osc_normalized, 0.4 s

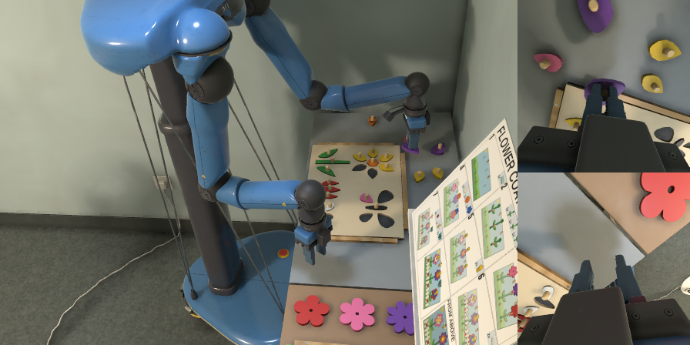R 310 -300 72, 0 0 -100, -54 -84 0, 35. L 559 197 71, 0 0 -100, 23 -97 0, 10. Base. Camera 496 -1203 1185, -24 72 -65, 97 21 -13

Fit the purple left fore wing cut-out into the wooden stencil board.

[0.000, 0.000, 0.000, 0.000, 0.000, 0.000, 0.27, -0.180, -0.470, -0.001, -0.006, 0.004, -0.788, 0.99, 0.000, 0.000, 0.000]
